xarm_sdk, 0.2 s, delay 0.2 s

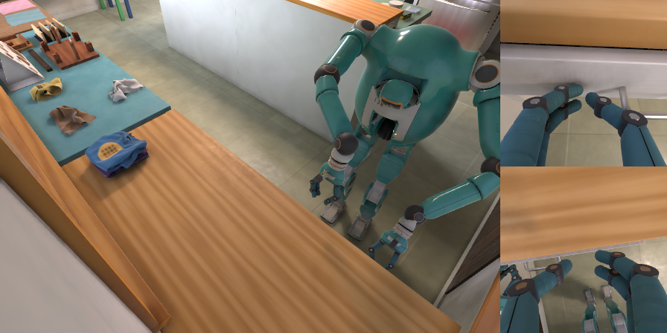R 611 -9 888, 25 -4 -97, -20 -98 -1, 29, tips 0 -24 146, 12 23 147, -12 22 147. L 613 259 698, 71 -8 -70, -12 -99 0, 3, tips 0 11 146, 12 -9 146, -12 -10 146. Base. Camera 1262 208 1761, -51 -43 -74, -65 76 0
right.set_servo_cartesian([611.4, -8.6, 887.8, -179.3, -14.4, -11.8])
right.set_gripper_position(198)
right.move_thumb(0.0, -23.9, 145.7)
right.move_index(11.5, 22.9, 146.7)
right.move_middle(-11.5, 22.1, 146.9)
left.set_servo_cartesian([613.4, 259.1, 698.4, 179.8, -45.8, -6.5])
left.set_gripper_position(22)
left.move_thumb(0.0, 11.1, 145.5)
left.move_index(11.5, -8.7, 146.1)
left.move_middle(-11.5, -9.7, 146.4)
base.move(0.0, 0.0, 0.0)

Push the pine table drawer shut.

right.set_servo_cartesian([612.0, -8.9, 888.4, -179.3, -14.4, -11.8])
right.set_gripper_position(199)
right.move_thumb(0.0, -24.0, 145.7)
right.move_index(11.5, 22.3, 146.7)
right.move_middle(-11.5, 22.4, 146.9)
left.set_servo_cartesian([617.6, 258.5, 697.2, 180.0, -46.0, -6.7])
left.set_gripper_position(30)
left.move_thumb(0.0, 11.4, 145.6)
left.move_index(11.5, -10.6, 146.8)
left.move_middle(-11.5, -9.7, 146.7)
